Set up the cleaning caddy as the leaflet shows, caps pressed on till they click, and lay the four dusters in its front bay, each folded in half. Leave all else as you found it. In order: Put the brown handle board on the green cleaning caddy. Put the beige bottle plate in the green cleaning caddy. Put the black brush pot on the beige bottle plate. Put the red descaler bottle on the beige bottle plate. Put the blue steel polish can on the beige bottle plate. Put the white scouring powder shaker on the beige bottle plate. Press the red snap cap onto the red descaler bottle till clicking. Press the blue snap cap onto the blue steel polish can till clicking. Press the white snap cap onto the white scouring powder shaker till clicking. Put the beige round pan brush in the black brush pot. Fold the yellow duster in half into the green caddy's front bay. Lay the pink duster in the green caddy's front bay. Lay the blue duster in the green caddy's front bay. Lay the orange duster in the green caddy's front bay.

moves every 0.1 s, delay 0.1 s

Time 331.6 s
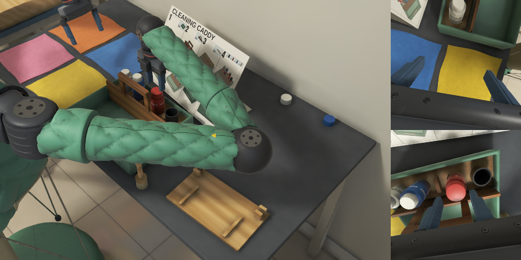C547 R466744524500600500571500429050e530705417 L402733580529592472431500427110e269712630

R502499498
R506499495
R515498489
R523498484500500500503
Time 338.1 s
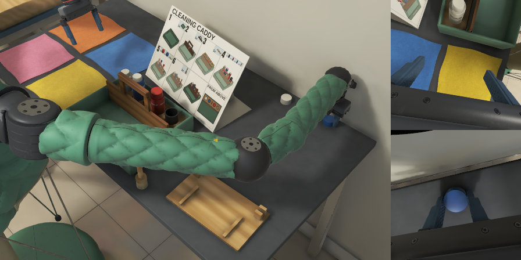C547 R620785522512598512571500429040e530715420 L402733580529592472431500427110e268713630

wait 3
R499493500
R499488499
R498478499
R495471498
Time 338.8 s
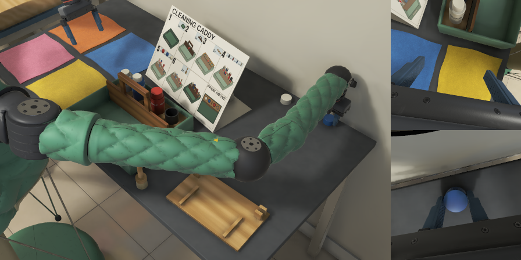C547 R620783522512598512571500429040e530714419 L402733580529592472431500427110e268713630

R484466495e499490492
R471467490e497489479
R460474485e495491470
R455480483
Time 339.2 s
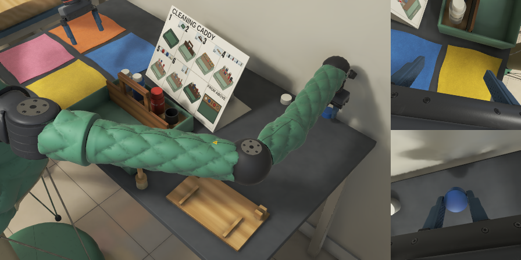C547 R612770519513598512571500429040e528709408 L402733580529592472431500427110e268712630

R452484482
R451484482
R450484482
R451483483
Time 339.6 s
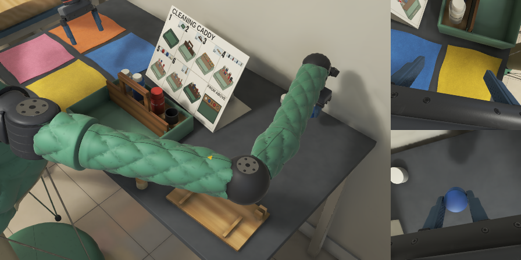C547 R596765513513598512571500429040e525707395 L402733580529592472431500427110e268712630

R451483483
R451483482
R451484482
R452484482
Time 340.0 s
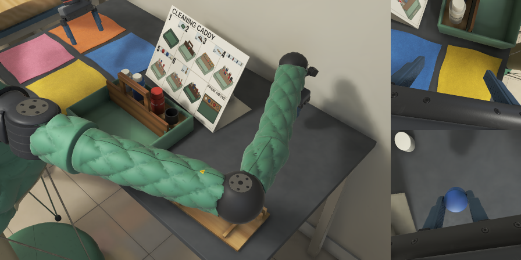C547 R574758505513598513571500429040e519704378 L402733580529592472431500427110e268712630

R451484482
R450483482
R450484483
R450484485e491499483
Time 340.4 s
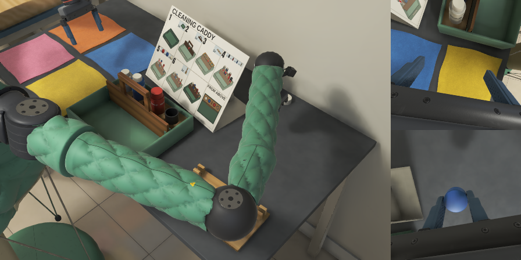C547 R557752498513598513571500429040e514701370 L402733580529592472431500427110e268713630

R449484488e493500486
R448485492e496502492
R448486499
R447488504
